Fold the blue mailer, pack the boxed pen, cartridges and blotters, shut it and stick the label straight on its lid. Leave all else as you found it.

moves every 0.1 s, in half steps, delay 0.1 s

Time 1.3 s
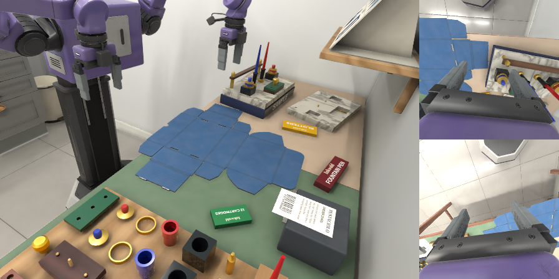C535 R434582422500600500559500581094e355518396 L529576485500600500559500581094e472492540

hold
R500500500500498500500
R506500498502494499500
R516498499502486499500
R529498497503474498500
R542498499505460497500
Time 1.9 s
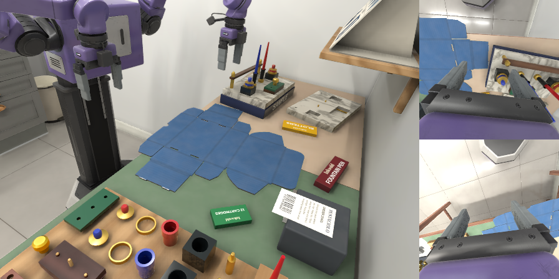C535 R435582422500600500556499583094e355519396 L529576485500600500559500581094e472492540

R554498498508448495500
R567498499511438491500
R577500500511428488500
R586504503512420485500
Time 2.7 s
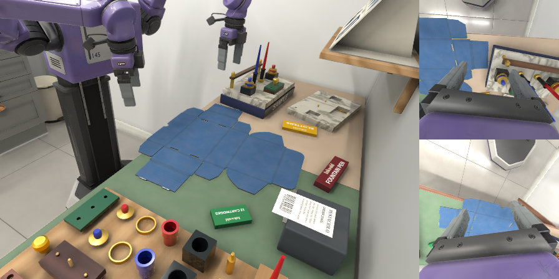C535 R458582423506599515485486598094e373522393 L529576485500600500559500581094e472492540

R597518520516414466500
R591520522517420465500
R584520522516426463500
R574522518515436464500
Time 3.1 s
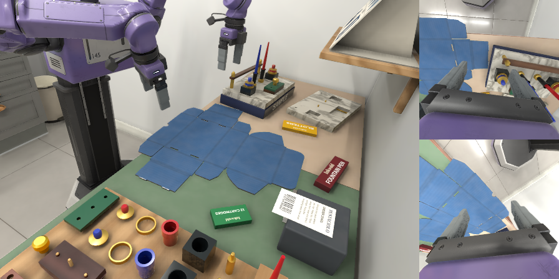C535 R474585426512595529437485576094e385531392 L529576485500600500559500581094e472493540

R565520515511446466500e542554499
R554520513510456472500e533550500
R540516510508466476500e523542499
R526512507507476481500
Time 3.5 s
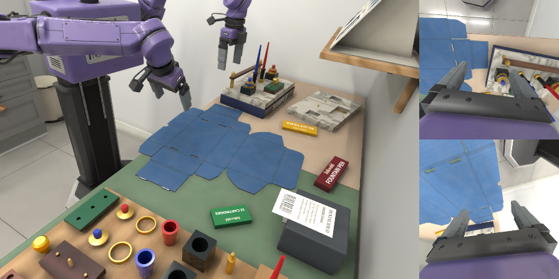C535 R485588429517589541413494549094e393540392 L529576485500600500559500581094e472492540

R515506505
hold
R503500501
hold
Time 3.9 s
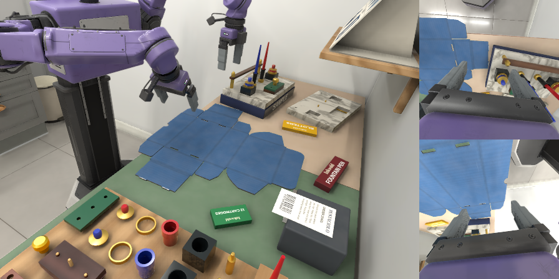C535 R489590430520587546408500539094e395544392 L529576485500600500559500581094e472492540

hold
B504500498
B515500493
B530500486
B541499481
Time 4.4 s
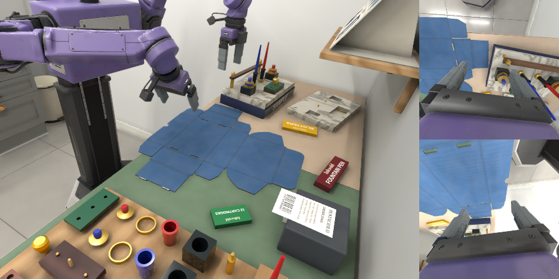C535 R490589428520587546408500540094e396544390 L530575484500600500559500581094e474492538

B543499481
B533500486
B516500494
hold
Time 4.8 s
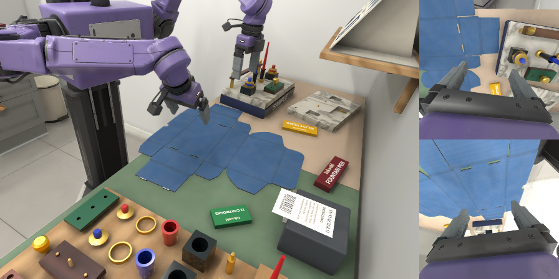C535 R500591412522586545411499545094e402544380 L542577465499600501563500578094e487492524

hold
hold
hold
hold
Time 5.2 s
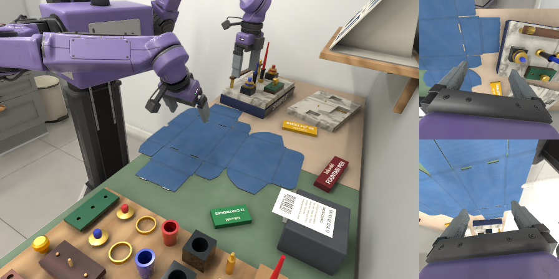C535 R497589413523587544411501545094e402543380 L540575467501600500563500577094e488492524

hold
hold
hold
hold
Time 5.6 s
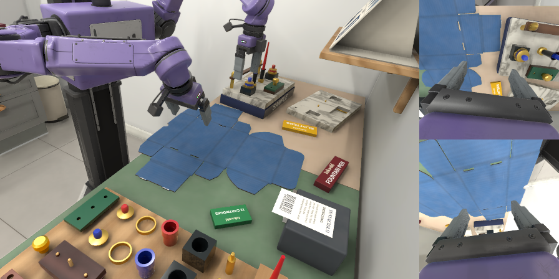C535 R499590412522587545411500545094e403544380 L542576465500600500563500577094e488492523

hold
hold
hold
hold
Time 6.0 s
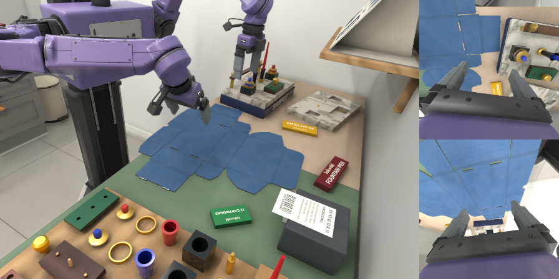C535 R499590412522587545411500545094e403544380 L542576465500600500563500577094e488492524

L492504499501502502500
L476520495505510504500e507504500
L450538490512522509500e516510498
L419556485517536512500e526514498
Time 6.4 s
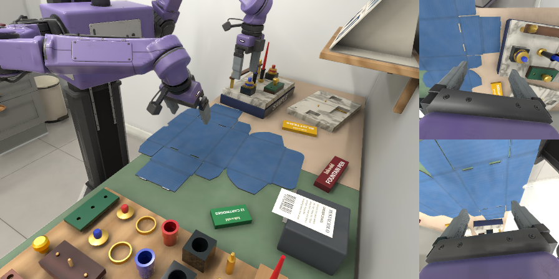C535 R499590412523587545411500545094e403544380 L540576465499600501564500576094e488493523

L390568482519550516500e535520497
L367572482519562516500e542526496
L352566483519574516500e548532497
L345552483514582512500e552536499
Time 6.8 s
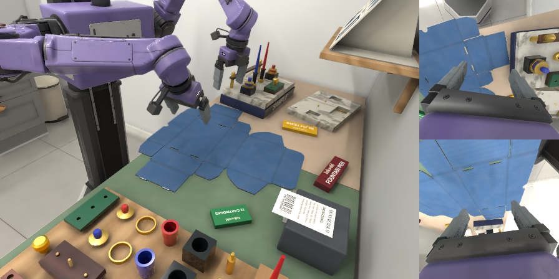C535 R499590412523587545411500545094e403544380 L525587463493599512582498558094e493495523

L347534482506586508500e553538501
L353516480498588504500e554540505
L366498480489586498500e550540507
L382482475481580494500e547540510
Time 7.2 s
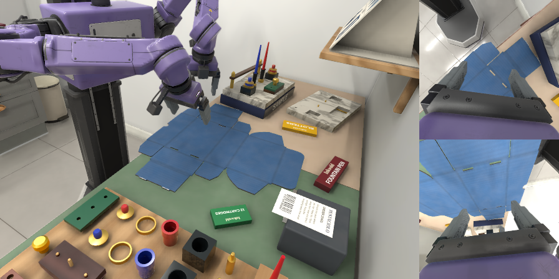C535 R499590412523587545411500545094e403544380 L499594459497598521599501513094e501501523

L401468474475572493500e544538512
L420460472472560493500e538534511
L438460477472548493500e531530512
L456466481475534493500e523522511
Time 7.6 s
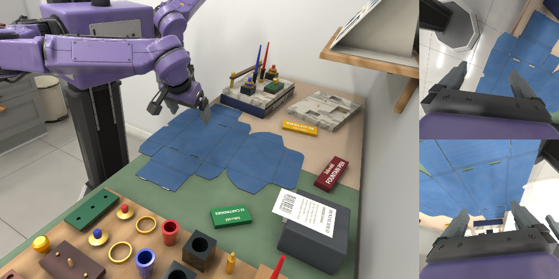C535 R499590412523587545411500545094e403544380 L481590455507599508595495470094e508508524

L470476487482522496500e516516508
L485486494e510510503
L493494498
hold
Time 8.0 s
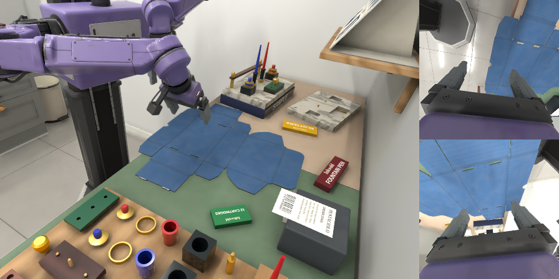C535 R499590412523587545411500545094e403544380 L475585453511599495589488456094e511510525

L500500500500500500500
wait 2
E498505
E489523
E479546
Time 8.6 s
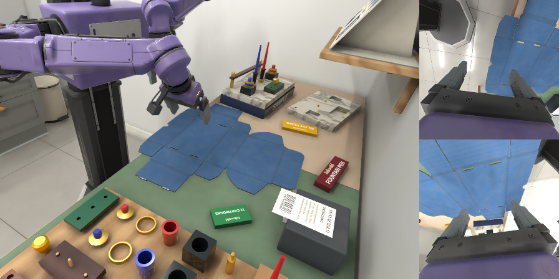C535 R499590412523587545411500545094e403543380 L475585453511599495589488456094e512511525

E472560
E476552
hold
hold
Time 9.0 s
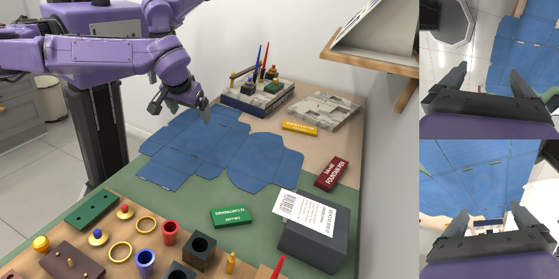C535 R499590412523587545411500545094e403543380 L475585453511599495589488456094e512511525

hold
hold
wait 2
R504502502
R523512504
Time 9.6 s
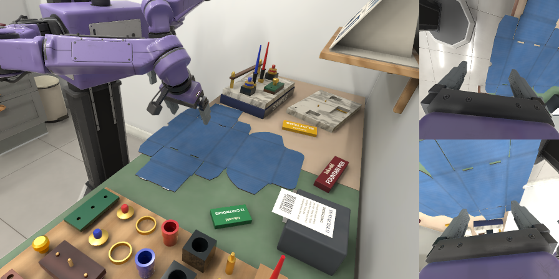C535 R499590412523587545411500545094e403543380 L475585453511599495589488456094e512511525

R547526506500498500488 L500502497
R569554506 L502522479
R580580507500498500484 L504548455501500501489
R562600505 L504580425503500503500e498546416
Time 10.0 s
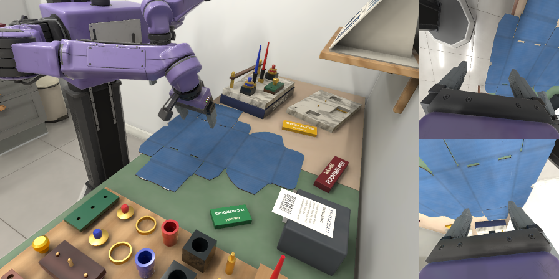C535 R506595413522587545410500544068e409545382 L475587451511599495589488456094e512511525

R537606501 L504602405501500504479e496564399
R513592499 L504614403501500504500e493576399
R503570500 L504614414500500503488e491576412
R499548501 L505602444e493568435
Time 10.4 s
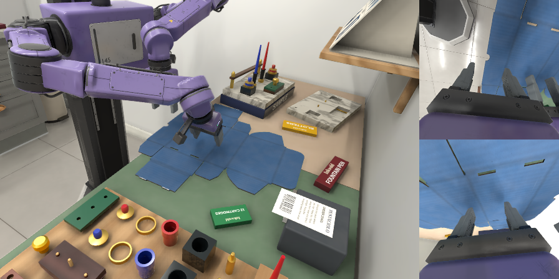C535 R513611413522586545410500544066e417553386 L476603436509600497589491456051e511520510

R499536501 L505586470
R500522500 L510556488
R499522501 L517530492
L523510489
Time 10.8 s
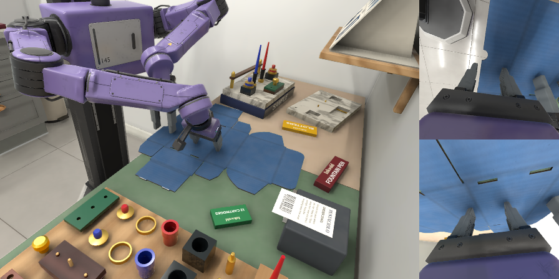C535 R512615414523586545410500544066e417555386 L477616431508600497589491456050e510529501

L524502488
L519492491
L519484491
L520472489
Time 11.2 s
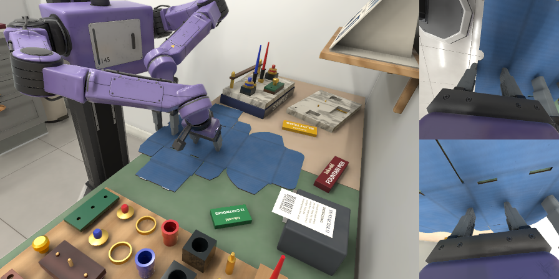C535 R512615414523586545410500544064e418555386 L479616430507600497589492456052e511530501

L522464488
L527458485e502486511
R500522503 L533456483e502488511
L539458480e504492510
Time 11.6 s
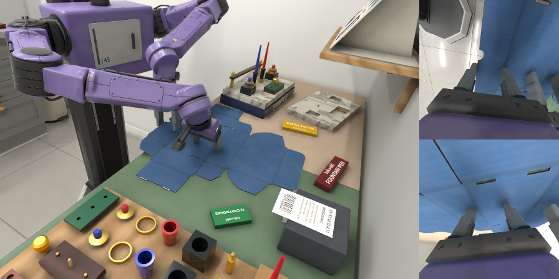C535 R512615413523586545410501544065e418555386 L480611430507600497589493455053e511528502

L539466480
L519480491
L493498501
L471508513
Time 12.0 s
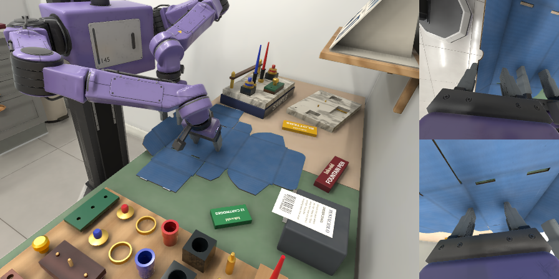C535 R512615413523586545410500544064e418555386 L483605428507600497589492456051e511527504

L458510520
L467506517
hold
hold
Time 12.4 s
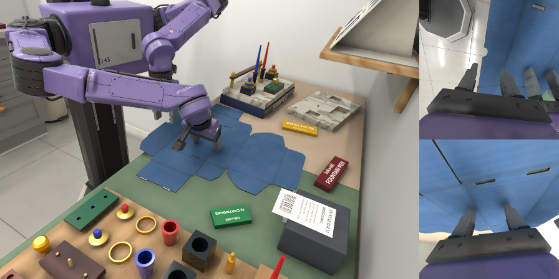C535 R512615413523586545410500544064e418555386 L477606431508600496589491456050e510524504

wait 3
L503502497
L504502496
hold
hold
